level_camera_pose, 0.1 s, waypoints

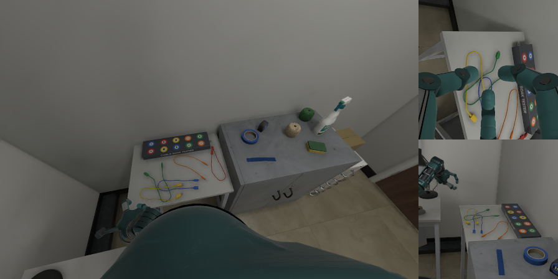R -312 648 146, -48 65 59, 47 -38 80, 29, tips 0 -23 152, 20 11 153, -20 11 153. Base. Camera 860, 0 79 61, 100 0 0
R422662287452565559547462580029t500500500i500500500m500500500 B500500500

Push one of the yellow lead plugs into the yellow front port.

R422662286452564560547462579029i500500499m500500499 B512500492
